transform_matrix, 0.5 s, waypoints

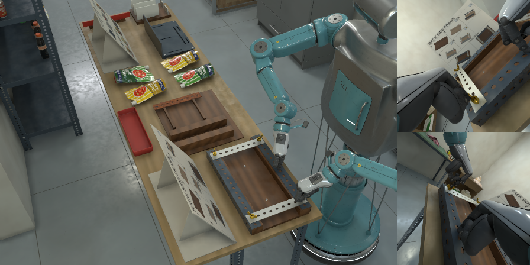R 442 45 907, 12 14 -98, 64 75 18, 0, tips 21 44 80, 17 48 124, 6 44 75. L 457 223 918, 17 -1 -98, -98 10 -17, 0, tips 21 -44 80, 18 -45 124, 6 -44 75. Base. Camera 1116 948 2178, -26 -67 -70, -92 39 -3
right matrix: -0.761 0.638 0.116 0.442 0.649 0.748 0.141 0.045 0.004 0.183 -0.983 0.907; gripper: 0.000; thumb: 0.021 0.044 0.080; index: 0.017 0.048 0.124; middle: 0.006 0.044 0.075
left matrix: -0.096 -0.980 0.172 0.457 -0.995 0.095 -0.013 0.223 -0.004 -0.173 -0.985 0.918; gripper: 0.000; thumb: 0.021 -0.044 0.080; index: 0.018 -0.045 0.124; middle: 0.006 -0.044 0.075
base: 0.000 0.000 0.000

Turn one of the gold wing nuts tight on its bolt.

right matrix: -0.759 0.642 0.109 0.442 0.651 0.748 0.130 0.043 0.002 0.170 -0.986 0.898; thumb: 0.022 0.044 0.081; index: 0.016 0.051 0.125
left matrix: -0.098 -0.980 0.174 0.427 -0.995 0.097 -0.015 0.199 -0.002 -0.175 -0.985 0.918; thumb: 0.021 -0.044 0.081; index: 0.017 -0.049 0.125
